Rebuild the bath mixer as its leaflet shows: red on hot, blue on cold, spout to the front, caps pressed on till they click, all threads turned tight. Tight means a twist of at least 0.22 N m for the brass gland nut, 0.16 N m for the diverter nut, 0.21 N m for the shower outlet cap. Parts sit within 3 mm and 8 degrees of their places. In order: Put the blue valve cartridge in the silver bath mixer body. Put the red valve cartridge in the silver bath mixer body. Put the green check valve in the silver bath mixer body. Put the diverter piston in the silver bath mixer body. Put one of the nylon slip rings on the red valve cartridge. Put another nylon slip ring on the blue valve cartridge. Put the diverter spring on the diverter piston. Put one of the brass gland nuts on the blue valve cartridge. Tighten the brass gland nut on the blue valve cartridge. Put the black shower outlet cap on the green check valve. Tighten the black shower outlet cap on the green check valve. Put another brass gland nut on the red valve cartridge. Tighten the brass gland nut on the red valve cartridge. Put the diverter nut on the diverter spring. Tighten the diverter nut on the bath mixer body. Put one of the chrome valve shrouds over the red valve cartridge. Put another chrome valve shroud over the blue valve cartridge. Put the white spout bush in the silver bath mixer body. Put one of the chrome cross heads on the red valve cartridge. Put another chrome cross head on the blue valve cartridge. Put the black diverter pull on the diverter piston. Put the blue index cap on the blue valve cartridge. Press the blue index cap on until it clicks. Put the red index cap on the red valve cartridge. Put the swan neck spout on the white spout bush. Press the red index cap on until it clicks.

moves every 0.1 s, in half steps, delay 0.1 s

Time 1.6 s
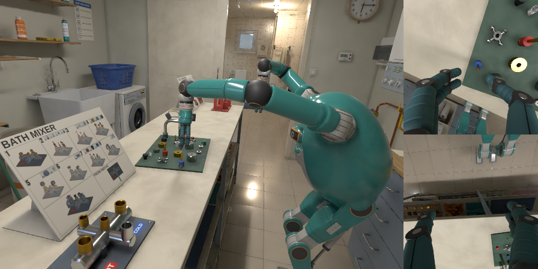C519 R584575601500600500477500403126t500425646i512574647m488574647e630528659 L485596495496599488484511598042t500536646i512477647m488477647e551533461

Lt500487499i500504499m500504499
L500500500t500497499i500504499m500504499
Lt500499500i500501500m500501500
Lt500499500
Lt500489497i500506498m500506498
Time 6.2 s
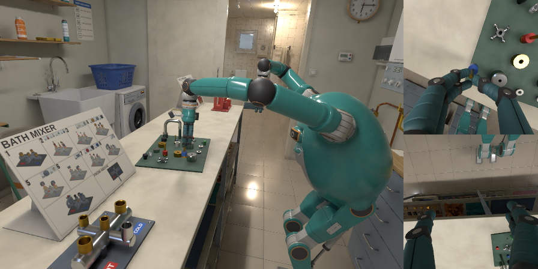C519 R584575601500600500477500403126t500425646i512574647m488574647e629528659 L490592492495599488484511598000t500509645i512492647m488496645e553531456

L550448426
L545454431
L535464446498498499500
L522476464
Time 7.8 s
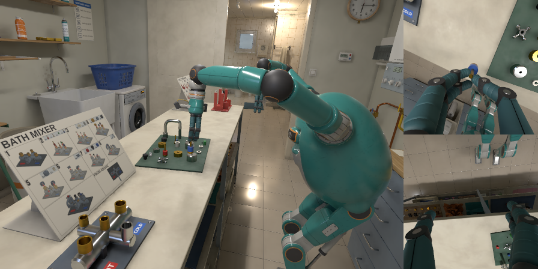C519 R582575598500600500473500404126t500425646i512574647m488574647e630528655 L495579474493599486485513598000t500509645i512492647m488496645e558523434

B519529474
B520532472
B521534470
B522536468
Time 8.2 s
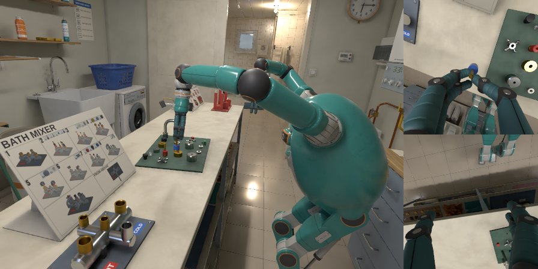C519 R577575593500600500466500406126t500425646i512574647m488574647e629528646 L480579476492599487493513599000t500509645i512492647m488496645e541523431

B523536467
B524536468
L499500502t500497499i500506497 B523536468
B522535469
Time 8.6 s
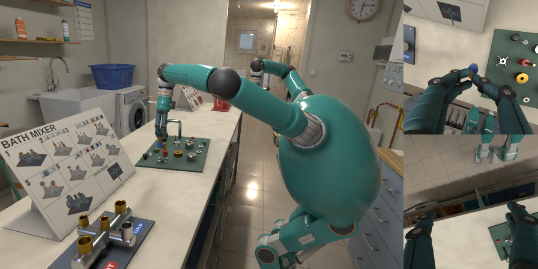C519 R571575587500600500457500410126t500425646i512574647m488574647e628528635 L463579480491599488503513599000t500509645i512492647m488496645e519523430

B521534470
B520531472
B518528475
B516525478
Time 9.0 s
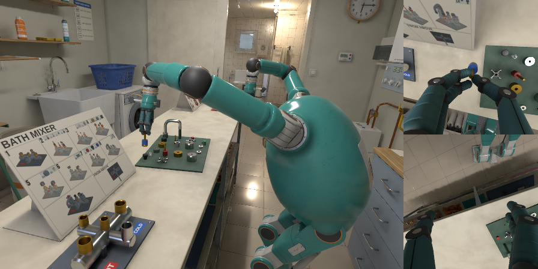C519 R564575582500600500449500414126t500425646i512574647m488574647e626528625 L448580485490599488512513598000t500510645i512492646m488496645e499523430

B513521482
B510516485
B507512489
B504507494
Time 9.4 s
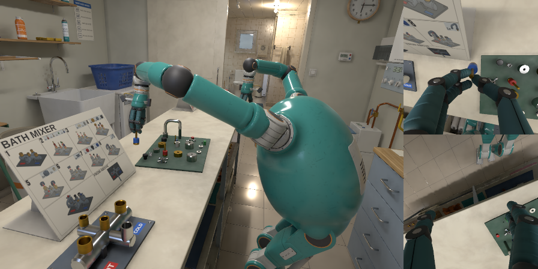C519 R561575580500600500444500417126t500425646i512574647m488574647e624528619 L439580489490599489517513598000t500510645i512492646m488496645e486523432

hold
hold
hold
hold
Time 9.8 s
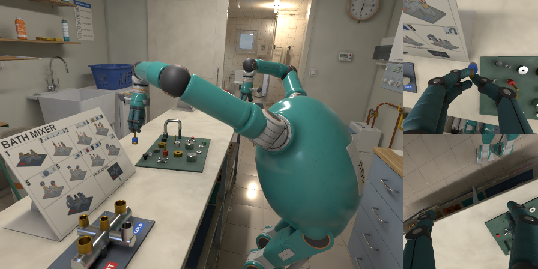C519 R560575580500600500444500417126t500425646i512574647m488574647e624528618 L439579490489599489517513598000t500510645i512492646m488496645e484523432

hold
L502494487500498500500
L506488474500494500500
L513484446500488500500
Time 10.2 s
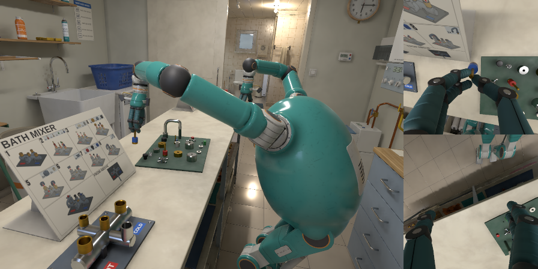C519 R560575580500600500444500417126t500425646i512574647m488574647e624528618 L439579488489599489516513598000t500510645i512492646m488496645e484522431

L518486422500482500500
L521488399500476500500
L523492389498472499500
L525496385498470499500
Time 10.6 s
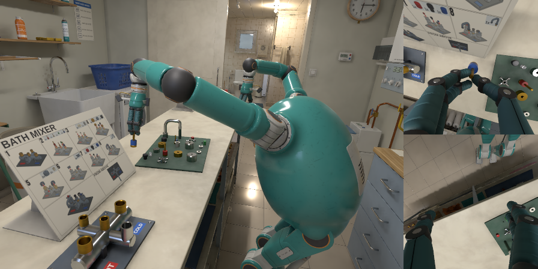C519 R560575580500600500444500417126t500425646i512574647m488574647e624528618 L442576470491599488502512599000t500510645i512492646m488496645e488523417

L525498385500470500500
L526498384500470500500
L526498384499470497500
L525498385499470497500
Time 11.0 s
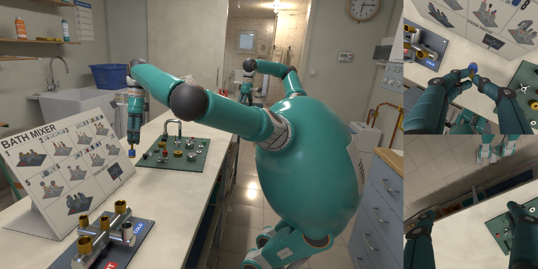C519 R560575580500600500444500417126t500425646i512574647m488574647e624528618 L448575445494599486479512597000t500510645i512492646m488496645e497530397

L525500385498472499500
L525502385498472499500
L525506385498470499500
L523512395498474499500e552528457
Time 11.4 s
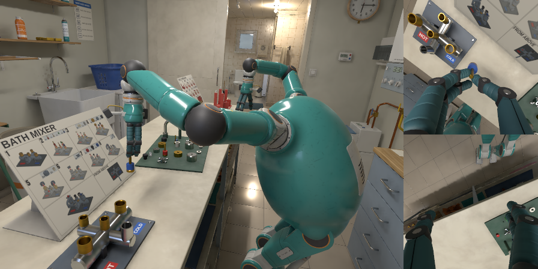C519 R560575580500600500444500417126t500425646i512574647m488574647e624528618 L453575420497599485459512590000t500510645i512492646m488496645e507540383

L519518411498478499500e553512464
L515518438497484501500e541502476
L508512466499492502500e527496486
L503506486
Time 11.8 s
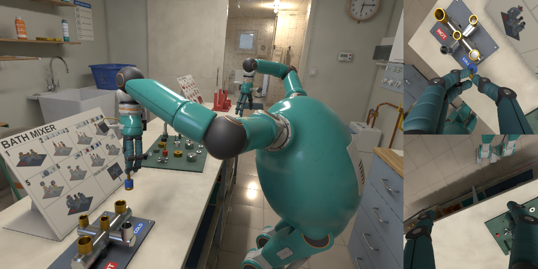C519 R560575579500600500444500417126t500425646i512574647m488574647e624528618 L457579403499599485446513583000t500510645i512493646m488496645e518544375

hold
hold
Li500504499
L498502499
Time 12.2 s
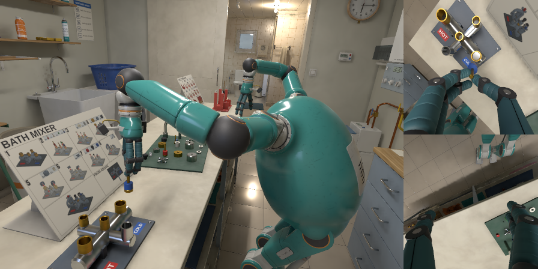C519 R560575580500600500444500417126t500425646i512574647m488574647e624528618 L457579402499599485446513583000t500510645i512492646m488496645e519543374

L491508496503498499500
L485514490505498498500
L476522486507500499500
L472528484509500500500
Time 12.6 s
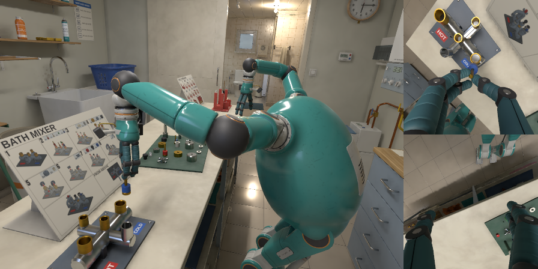C519 R560575580500600500444500417126t500425646i512574647m488574647e624528618 L455582400500599487445511583000t500510645i512492647m488496645e519543374

L481532488507500499500t500496499i500506498m500501500
L491532496
L498530499
L500528500
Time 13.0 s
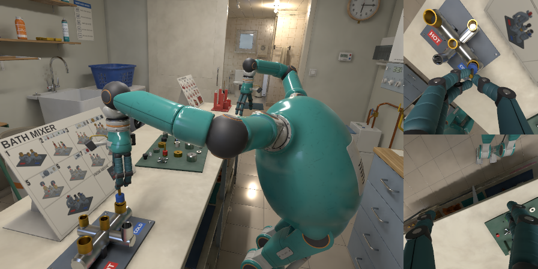C519 R560575580500600500444500417126t500425646i512574647m488574647e624528618 L451589399501600491446508584000t500510645i512492647m488497645e519543374

L500528500
L500524500
L502514501
hold
